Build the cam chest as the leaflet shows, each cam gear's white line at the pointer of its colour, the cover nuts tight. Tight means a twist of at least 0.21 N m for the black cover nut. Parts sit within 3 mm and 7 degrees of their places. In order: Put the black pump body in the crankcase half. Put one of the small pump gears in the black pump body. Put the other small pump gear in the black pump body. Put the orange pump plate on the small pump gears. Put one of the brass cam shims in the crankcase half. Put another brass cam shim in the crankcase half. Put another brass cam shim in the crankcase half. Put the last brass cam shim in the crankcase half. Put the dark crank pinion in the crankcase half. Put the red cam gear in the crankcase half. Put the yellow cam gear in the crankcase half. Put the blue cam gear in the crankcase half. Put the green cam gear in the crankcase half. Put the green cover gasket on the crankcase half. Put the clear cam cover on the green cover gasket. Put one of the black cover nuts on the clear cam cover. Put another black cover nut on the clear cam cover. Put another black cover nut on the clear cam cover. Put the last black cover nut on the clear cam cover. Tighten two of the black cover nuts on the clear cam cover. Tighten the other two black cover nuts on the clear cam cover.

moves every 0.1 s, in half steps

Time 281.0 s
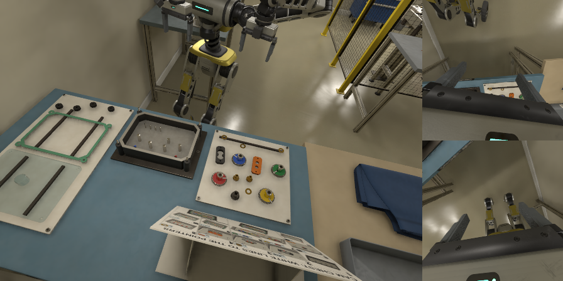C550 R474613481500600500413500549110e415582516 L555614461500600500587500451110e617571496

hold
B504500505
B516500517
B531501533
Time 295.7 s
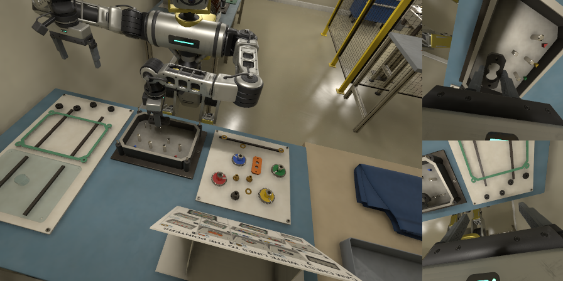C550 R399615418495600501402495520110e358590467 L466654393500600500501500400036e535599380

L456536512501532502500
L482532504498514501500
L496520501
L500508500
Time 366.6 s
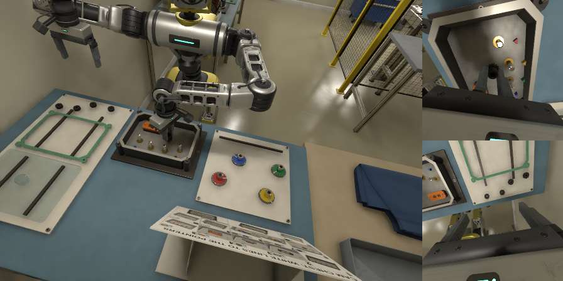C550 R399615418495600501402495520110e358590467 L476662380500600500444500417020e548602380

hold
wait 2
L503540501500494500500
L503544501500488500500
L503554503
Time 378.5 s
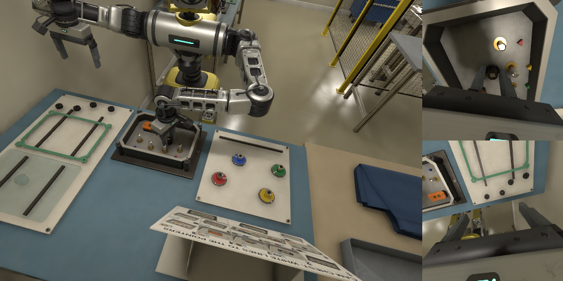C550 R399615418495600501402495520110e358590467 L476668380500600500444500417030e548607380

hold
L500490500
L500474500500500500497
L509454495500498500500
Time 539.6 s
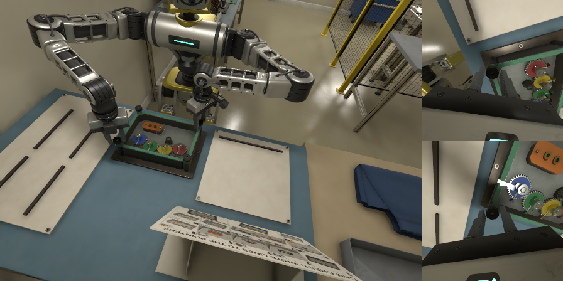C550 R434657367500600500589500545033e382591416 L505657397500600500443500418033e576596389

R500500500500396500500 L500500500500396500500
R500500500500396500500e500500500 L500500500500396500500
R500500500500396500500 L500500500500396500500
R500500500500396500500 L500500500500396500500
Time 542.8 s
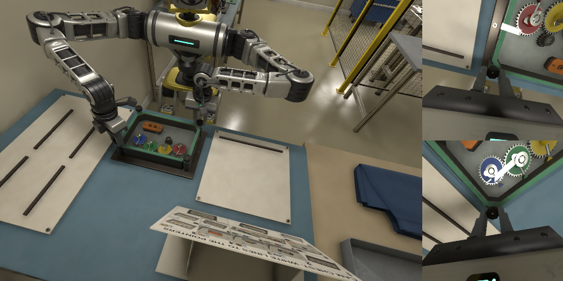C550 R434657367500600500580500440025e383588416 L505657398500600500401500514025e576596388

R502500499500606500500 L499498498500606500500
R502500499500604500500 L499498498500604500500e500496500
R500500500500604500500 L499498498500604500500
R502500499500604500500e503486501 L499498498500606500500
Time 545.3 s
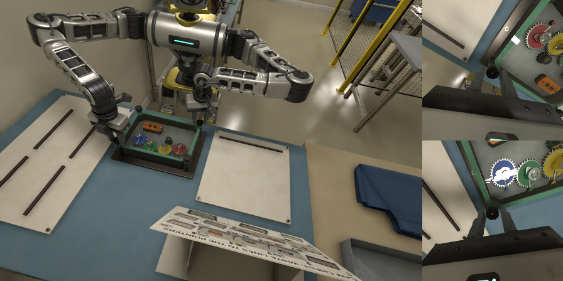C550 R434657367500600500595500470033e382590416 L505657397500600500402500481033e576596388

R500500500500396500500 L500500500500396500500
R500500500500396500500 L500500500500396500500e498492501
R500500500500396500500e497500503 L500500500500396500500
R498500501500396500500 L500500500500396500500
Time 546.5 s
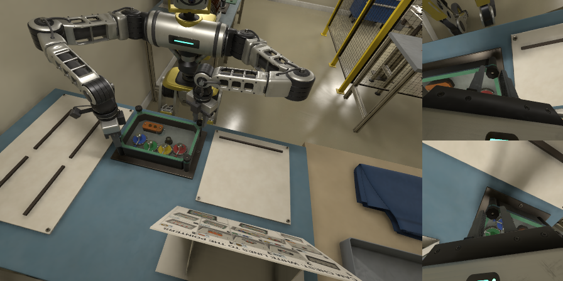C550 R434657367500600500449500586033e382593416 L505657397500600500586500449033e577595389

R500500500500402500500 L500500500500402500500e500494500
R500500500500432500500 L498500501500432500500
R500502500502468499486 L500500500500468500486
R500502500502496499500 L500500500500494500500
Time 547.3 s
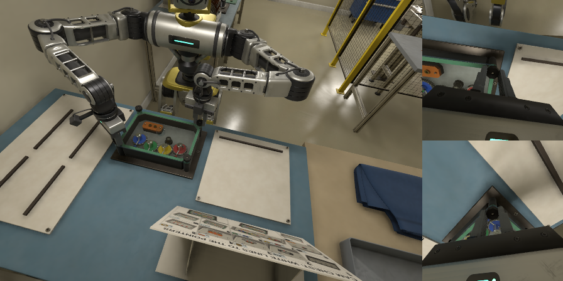C550 R434657367500600500435500576025e382594416 L505657397500600500593500463025e576595389

R500500500500604500500 L500500500500606500500
R500500500500604500500 L500500500500606500500
R500500500500604500500e502490499 L500500500500608500500e498496501
R500500500500604500500 L500500500500608500500
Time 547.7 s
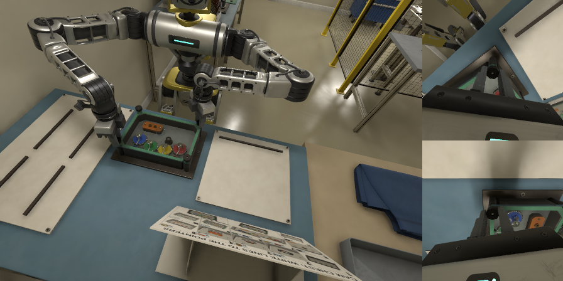C550 R434657367500600500506500600025e382592417 L505657398500600500539500408025e576596389

R500500500500602500500 L500500500500606500500
R500500500500602500500 L500500500500606500500
R500500500500604500500 L500500500500608500500
R500500500500604500500 L500500500500608500500e500496500
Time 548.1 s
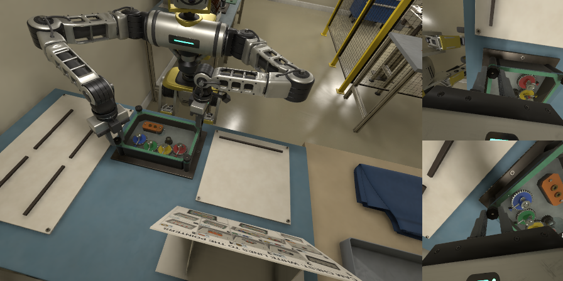C550 R434657367500600500574500568025e382592417 L505657398500600500462500408025e576596389

R500500500500604500500e504490499 L500500500500606500500
R500500500500604500500 L500500500500606500500
R500500500500604500500 L500500500498608501500
R500500500500602500500 L500500500498608501500
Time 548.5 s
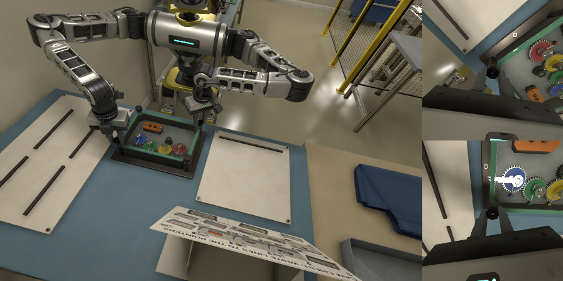C550 R434657367500600500600500507025e382590417 L505657398500600500412500453025e576596388

R500500500500602500500 L500500500500606500500
R500500500500604500500e504488499 L500500500500606500500e501496502
R500500500500604500500 L500500500500604500500
R500500500500604500500 L500500500500592500500
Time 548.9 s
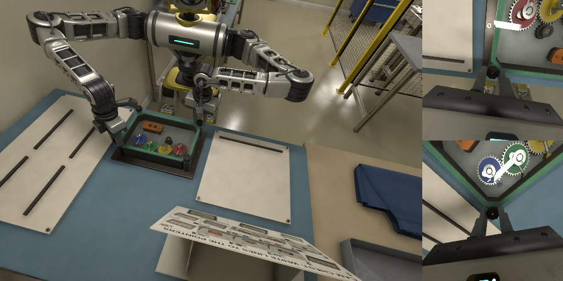C550 R434657367500600500571500429025e383588416 L505657398500600500407500538025e576596388

R500498500500600500500 L500500500500574500500
R500498500500588500500 L500500500500556500500
R502498499500574500500 L500500500500540500500
R502498499500556500500 L500500500500524500500
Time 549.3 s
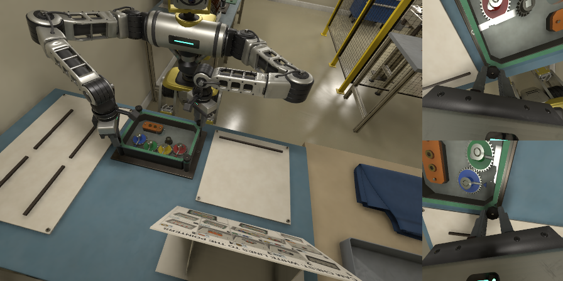C550 R434658367500600500520500402025e383588416 L505657398500600500429500570025e576597388

R500498500500540500500e504492499
R500498500500522500500
R500498500500510500500
hold
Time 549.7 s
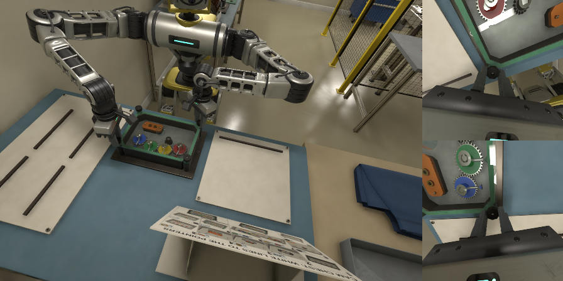C550 R434658367500600500497500400025e383587416 L505657398500600500433500575025e576597388

hold
hold
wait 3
L500502500500526500500
L500502500500548500500
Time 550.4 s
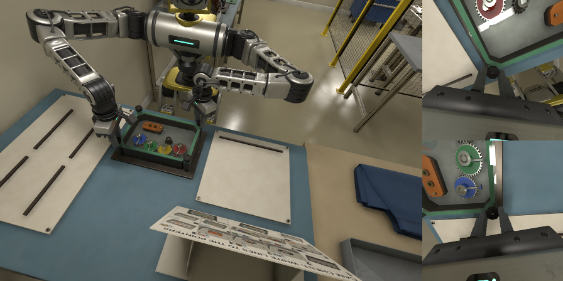C550 R434658367500600500497500400025e383587416 L505657398500600500438500579025e576597388

L500502500500540500500
hold
hold
hold
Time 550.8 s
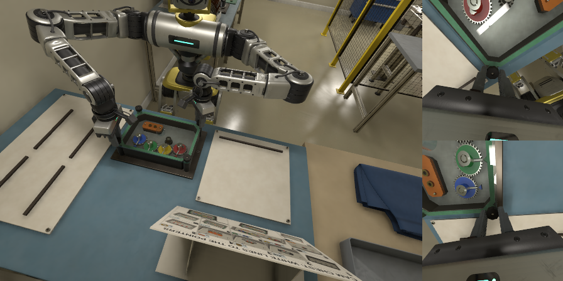C550 R434658367500600500496500400025e383587416 L505657397500600500452500588026e576597388

R500498500500522500500
R500498500500538500500
R500498500500530500500
hold
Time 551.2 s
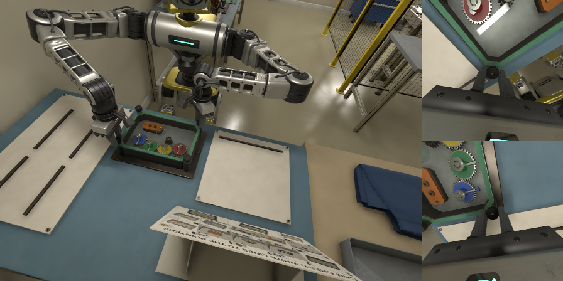C550 R434658367500600500481500402025e383587416 L505657397500600500452500588026e576597388

hold
R500498500500506500514 L500500500500502500515
R500498500500504500510 L500500500500502500510
hold
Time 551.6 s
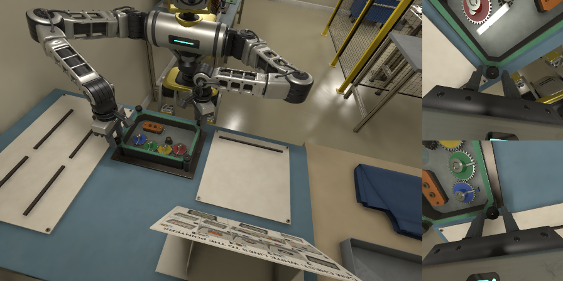C550 R434657367500600500479500402035e383586416 L505657397500600500452500588039e576597388

hold
R500498500500502500500 L500498500
R500482500 L500482500e501484502
R497462503 L504464499500498500500e508472505
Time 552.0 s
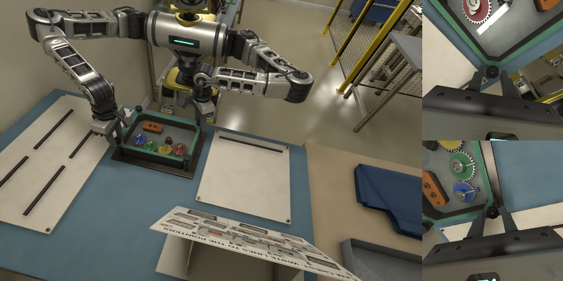C550 R434656367500600500478500402035e383586417 L505656397500600500453500588036e576596388

R484438515 L516442492500494500500
R466426528 L533430481500486500500
R439440548 L562440466500476500500
R418464565 L585460453500466500500
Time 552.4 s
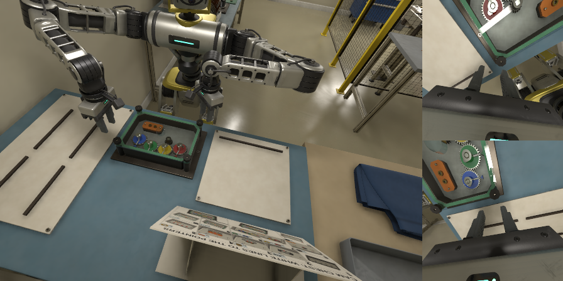C550 R426642373500600500478500402035e377581425 L512643393500600500444500583036e585590394

R406484574 L599480446500460500500
R403496577e437518605 L604494442500458500500
R402502580e443528611 L606500441500458500500
R403502577e454536611 L602502442499460498500
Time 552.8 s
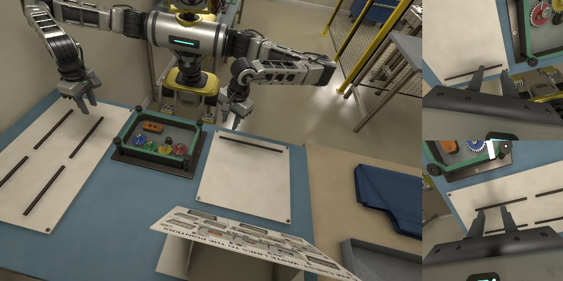C550 R406640389500600499478499402035e363585448 L534640381499600500422499562036e601594410

R411502570 L592502448501464497500
R423502561 L579502455501468497500
R442500545 L560500467499476498500
R460500530 L539500479497484499500
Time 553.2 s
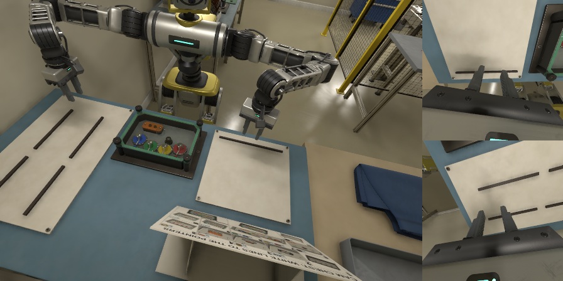C550 R390640402500600499478500402035e358594467 L551640372499600501409499542036e606596417

R480502514 L519502489
R493502505 L507502495
hold
hold
hold
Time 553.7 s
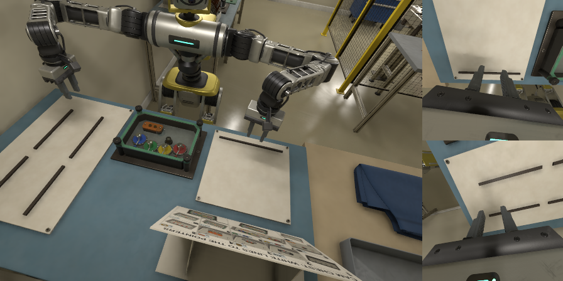C550 R387640404500600500478500402035e357595469 L554641370500600500408500539036e607597419

hold
hold
R499502498
hold
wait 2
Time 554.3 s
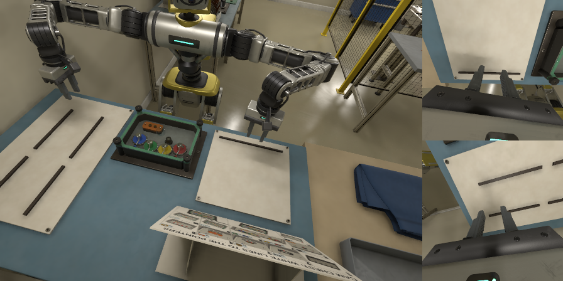C550 R387641404500600500478500402035e357595469 L554641370500600500408500539036e607596418

hold
hold
hold
hold
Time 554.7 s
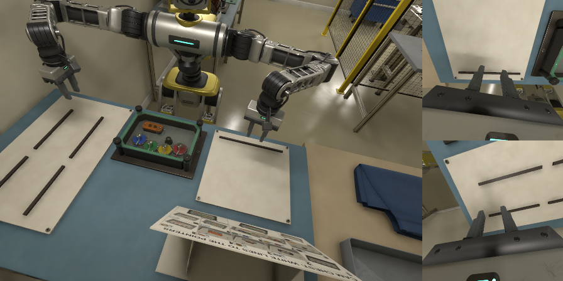C550 R387641404500600500478500402035e357595469 L554641370500600500408500539036e607596419

hold
hold
hold
hold
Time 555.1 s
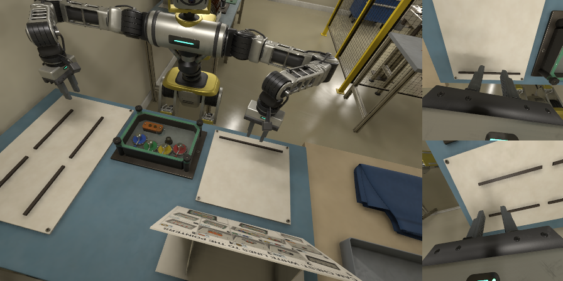C550 R387641404500600500478500402035e357595469 L554641370500600500408500539036e607596419

done
